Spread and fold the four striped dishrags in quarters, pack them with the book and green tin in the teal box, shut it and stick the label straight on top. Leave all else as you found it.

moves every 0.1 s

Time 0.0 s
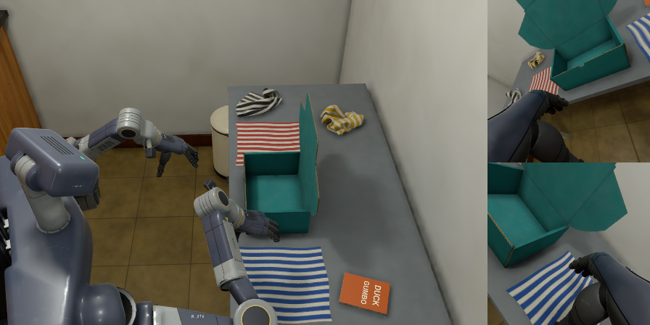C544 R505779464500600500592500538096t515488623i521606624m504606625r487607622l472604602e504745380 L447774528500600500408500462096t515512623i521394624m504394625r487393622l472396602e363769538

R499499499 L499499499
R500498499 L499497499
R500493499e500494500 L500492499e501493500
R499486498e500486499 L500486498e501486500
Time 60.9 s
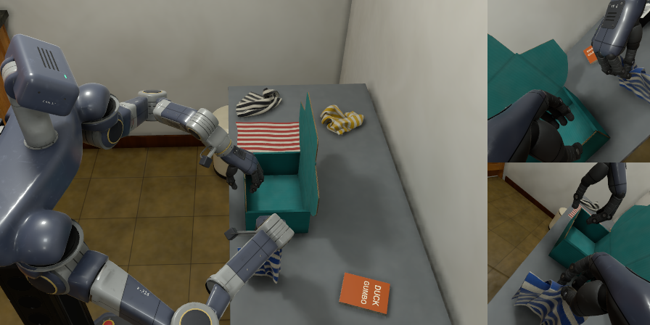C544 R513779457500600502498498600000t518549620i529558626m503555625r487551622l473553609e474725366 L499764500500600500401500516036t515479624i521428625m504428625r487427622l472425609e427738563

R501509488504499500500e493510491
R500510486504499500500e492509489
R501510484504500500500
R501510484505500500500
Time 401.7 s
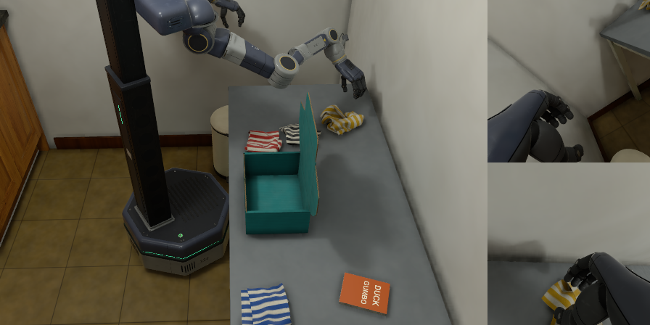C544 R606789651506600496580493440042t515518624i521575625m504575625r487576622l472578609e531736607 L487778767514599501401514495043t515482624i521424625m504424625r488424622l473422609e384696775

R507510483501512502500
R506511485501510501500
R504511488501509501500
R503510491501507501500
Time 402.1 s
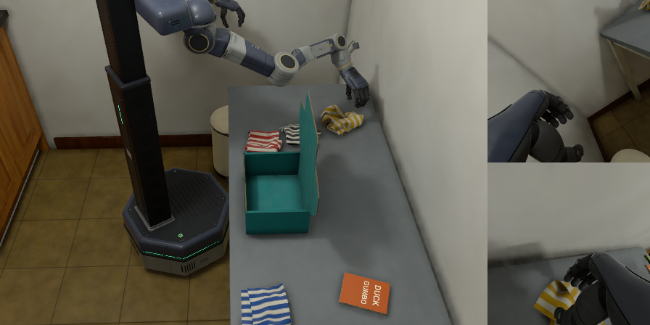C544 R609794644503600497569496428042t515518624i521575625m504575625r487576622l472578609e531737611 L487778767514599501401514495043t515482624i521424625m504424625r488424622l473422609e384696775

R502508494500504500500
R500504496
hold
hold
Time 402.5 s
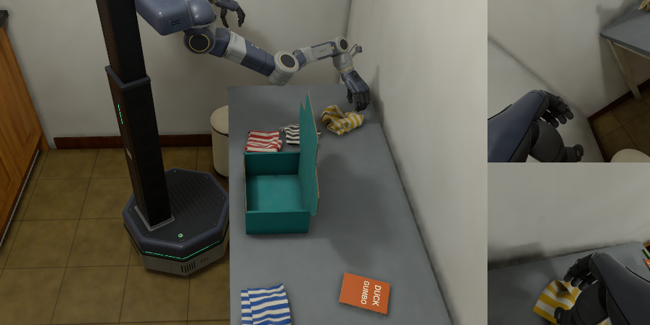C544 R610797643502600497566496425042t515518624i521575625m504575625r487576622l472578609e531737612 L487778767514599501401514495043t515482624i521424625m504424625r488424622l473422609e384696775

hold
hold
hold
R498499500
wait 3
R500501499501501500500
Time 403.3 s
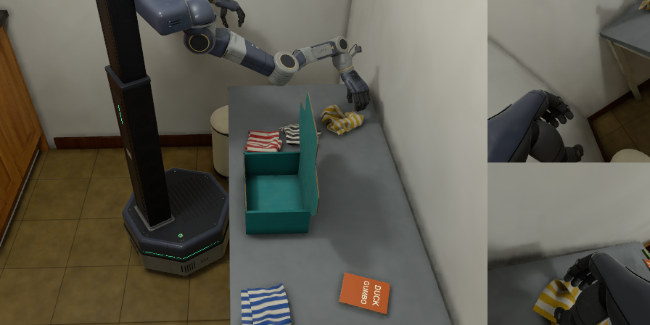C544 R609796643502600497566496425042t515518624i521575625m504575625r487576622l472578609e531737612 L487778767514599501401514495043t515482624i521424625m504424625r488424622l473422609e384696775

R500504500501503500500m500499500r500499500
R500506501500504500500
R500508501500504500500t500501500l500499500
R500508500500504500500i500499500
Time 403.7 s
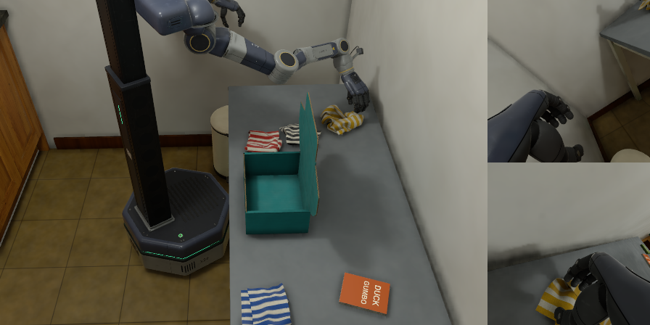C544 R610799643502600497562497422041t515518624i521575625m504575625r487575622l472578609e531737616 L487778767514599501401514495043t515482624i521424625m504424625r488424622l473422609e384696775

R500509501500503500500i499500500r500499500
R500509500500502500500t501505500i500498500m500498500l500499500
R499509500500502500500t500501500i500499500m500499500
R499509500
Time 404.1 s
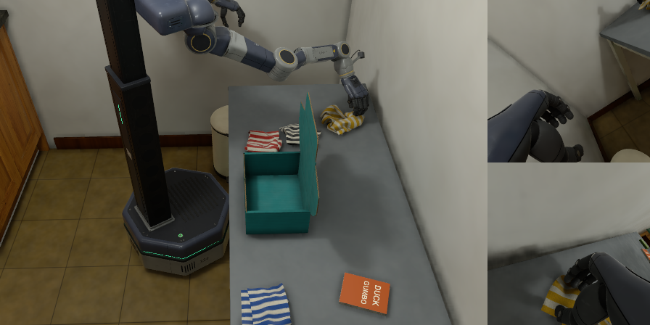C544 R610804644502600497559497419037t515522624i521574625m504573625r487574622l472576609e531738620 L487778767514599501401514495043t515482624i521424625m504424625r488424622l473422609e384696775

R499510499
R499509499
R499508499
R499506499
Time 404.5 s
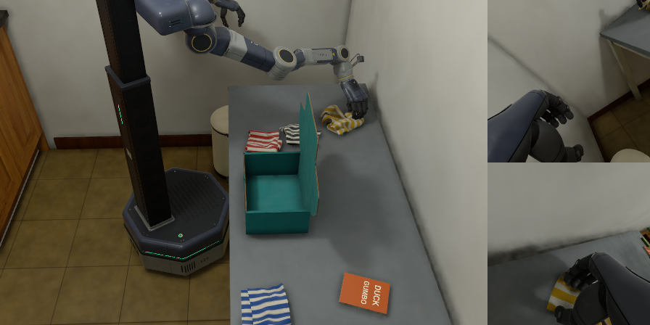C544 R610808644502600497559497419038t515520624i521574625m504573625r487574622l472576609e530739623 L487778767514599501401514495043t515482624i521424625m504424625r488424622l473422609e384696775

R499504499
hold
R499500499
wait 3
R499500499
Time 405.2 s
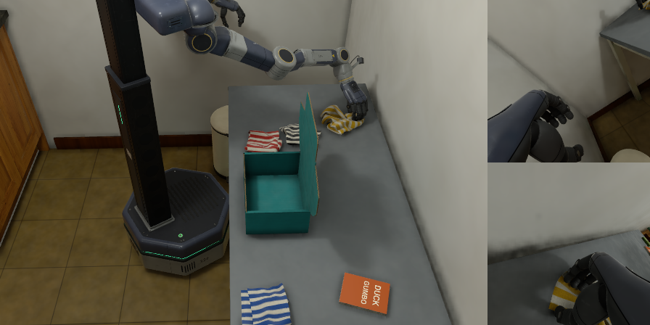C544 R610810644502600497559497419038t515520624i521574625m504573625r487574622l472576609e530739624 L487778767514599501401514495043t515482624i521424625m504424625r488424622l473422609e384696775

R499501499
R499502499
Rt500503500i500497500m500497500r500497500l500497500
R498503499t501505500m500499500r500494500l500494500
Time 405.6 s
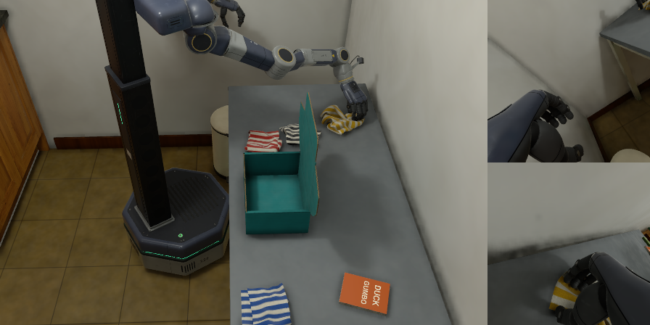C544 R610810644502600497559497419036t514521624i521572625m504572625r487573622l472574609e530739624 L487778767514599501401514495043t515482624i521424625m504424625r488424622l473422609e384696775

Rt501511498i500495499m500497499
Rt502515497i500493499m500496499r500495500l500495500
Rt502514497
Ri500495499m500496499r500497500l500497500
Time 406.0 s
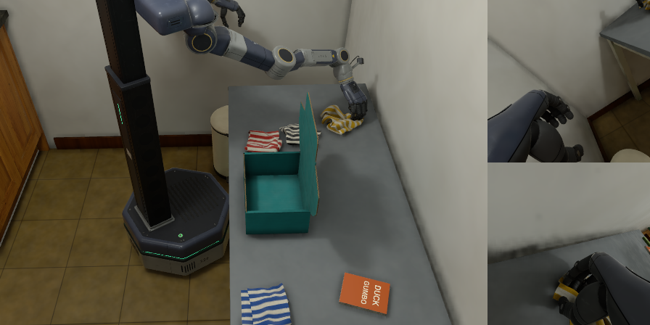C544 R611810644502600497559497419017t516535622i521566624m504568624r487567622l472569609e530739624 L487778767514599501401514495043t515482624i521424625m504424625r488424622l473422609e385696775

R498502499t500505499i500495499m500496500r500497500l501497500
Rt500502500r500497500l501497500
R498502499t499499501i500499501r500497500l500497500
Rt499497502r500497500l500497500
R498503499t499496502r500497500
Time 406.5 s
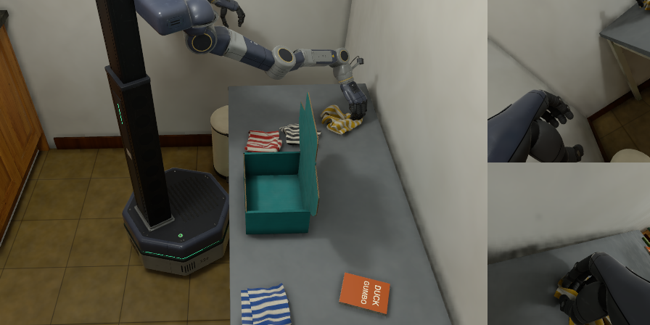C544 R611810644502600497559496419011t516537622i521562624m504564624r487562622l472564609e530739625 L487778767514599501401514495043t515482624i521424625m504424625r488424622l473422609e384696775

Rt500496502m500499501r500497500l500498500
Rl500498500
Rt500495501i500502500r500501500l500500499
Rt499494502i500503501m500501501r500502500l500502500
Rt500500501i500500501m500499500r500499500l500499500
Rt500505499i500496500m500498500
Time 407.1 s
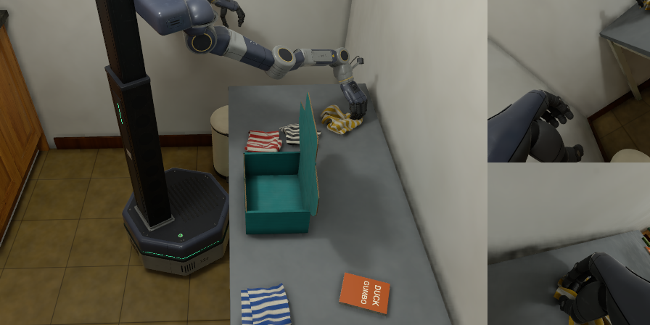C544 R611810644502600497559496419011t515537623i521563625m504563625r487561622l472562609e530739625 L487778767514599501401514495043t515482624i521424625m504424625r488424622l473422609e385696775

R498503499t501509497i500494498m500497499
Ri500494498m500497499r500498500l500498500
R498503499t501506498i500496499m500497499
Rt500504499
hold
R498503499t500504499i500497499r500499500l500499500
